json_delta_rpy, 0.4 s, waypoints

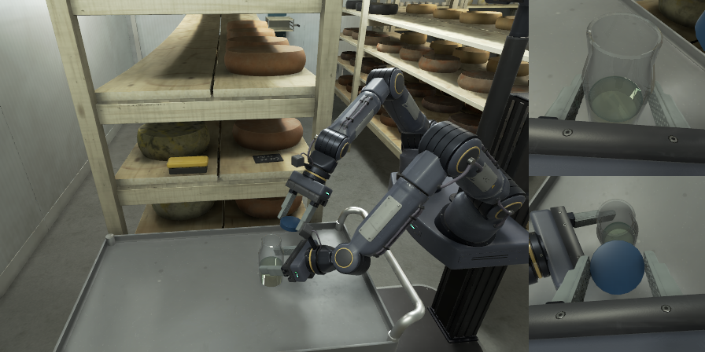R 610 206 1022, 50 35 -79, 57 -82 0, 58. L 665 246 926, 74 -52 -43, -57 -82 0, 68. Camera 752 930 1569, -9 -87 -49, -100 10 0

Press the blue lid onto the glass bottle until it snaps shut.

{"right": {"position": {"x": 31.4, "y": 30.7, "z": -2.2}, "rotation": {"roll": 0.6, "pitch": -1.3, "yaw": 0.0}, "grip": 0.44}, "left": {"position": {"x": -18.7, "y": -5.5, "z": -7.7}, "rotation": {"roll": -0.1, "pitch": -0.1, "yaw": -0.1}, "grip": 0.52}}
